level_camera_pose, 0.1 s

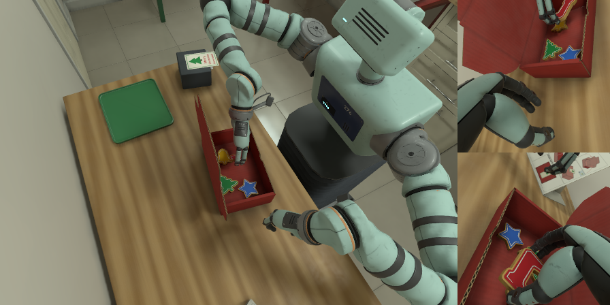R 68 677 377, 0 100 0, -7 0 -100, 57, tips 13 3 105, 18 73 106, 4 73 105. L 162 631 144, 15 99 -7, 90 -17 -41, 32, tips 13 -16 104, 18 -62 106, 4 -61 106. Base. Camera 759, 4 87 48, 100 -5 0
R517669344500600500493500400057t500500500i500500500m500500500 L540658286515599493590483459032t500500500i500500500m500500500 B500500500

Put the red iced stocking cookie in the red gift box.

R517678344500600500493500400042t500511500i500492500m500496500 L540658286515599493590483459033t499500500
